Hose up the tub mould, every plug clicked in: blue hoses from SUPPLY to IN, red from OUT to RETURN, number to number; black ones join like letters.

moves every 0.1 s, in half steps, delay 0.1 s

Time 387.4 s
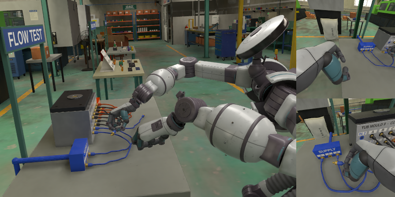C516 R452640582479581445409504542000t525546634i528565636m509556578e562579689 L496614487488583554598500521009t524462633i526421635m509446593e615593388

R500510468497544499500
R500510468497542499500e460510448
R500512468497542499500e458510442
R499514466498542501500e456510437
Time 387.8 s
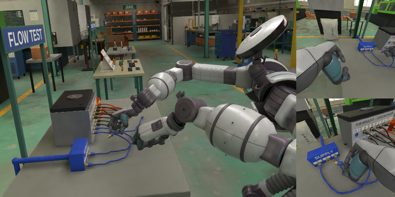C516 R451641576464579451425507566000t525546634i528565636m509556578e555582680 L496614487488583554598500521009t524462633i526421635m509446593e615593388

R499516466498542501500e457514434
R500518468498542501500e458514430
R500516468498542501500
R500518468497544499500
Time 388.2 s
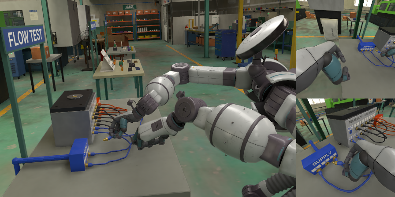C516 R450644570450578461447508584000t525546634i528565636m509556578e547585667 L496614487488583554598500521009t524462633i526421635m509446593e615593388

R498518469497544499500
R497518467498542501500
R497518467498542501500
R497518467498542501500
